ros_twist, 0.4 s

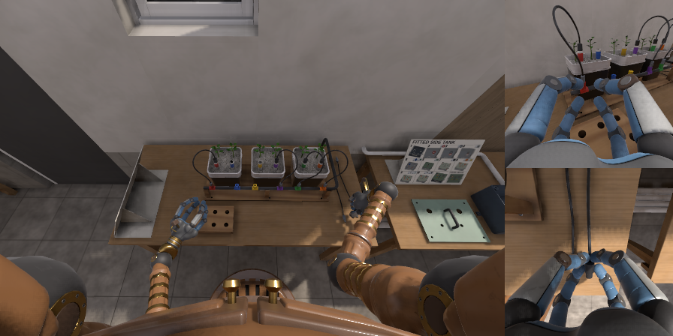R 519 -548 61, 12 0 -99, -70 -71 -8, 17, tips 0 -11 179, 15 2 179, 1 25 178, -22 -1 177. L 498 251 181, 91 -42 -3, -28 -66 69, 36, tips 0 28 179, 28 0 179, 0 -28 179, -28 0 179. Base. Head 0 57. Camera 104 -1 1116, 54 0 -84, 0 -100 0

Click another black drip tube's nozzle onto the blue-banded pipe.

right_twist: {linear: {x: -0.110, y: 0.000, z: 0.214}, angular: {x: 0.00, y: -0.60, z: 0.04}}
right_gripper: {position: 0.001}
right_thumb: {thumb_x: 0.000, thumb_y: 0.005, thumb_z: -0.002}
right_index: {index_x: -0.007, index_y: 0.000, index_z: -0.002}
right_middle: {middle_x: 0.000, middle_y: -0.007, middle_z: -0.005}
right_ring: {ring_x: 0.007, ring_y: 0.000, ring_z: -0.002}
left_twist: {linear: {x: -0.017, y: -0.041, z: -0.026}, angular: {x: 0.33, y: 0.26, z: -0.22}}
left_gripper: {position: 0.036}
left_thumb: {thumb_x: 0.000, thumb_y: 0.000, thumb_z: 0.000}
left_index: {index_x: 0.000, index_y: 0.000, index_z: 0.000}
left_middle: {middle_x: 0.000, middle_y: 0.000, middle_z: 0.000}
left_ring: {ring_x: 0.000, ring_y: 0.000, ring_z: 0.000}
cmd_vel: {linear: {x: 0.000, y: 0.000}, angular: {z: 0.000}}
head: {pan: 0.00, tilt: 0.00}
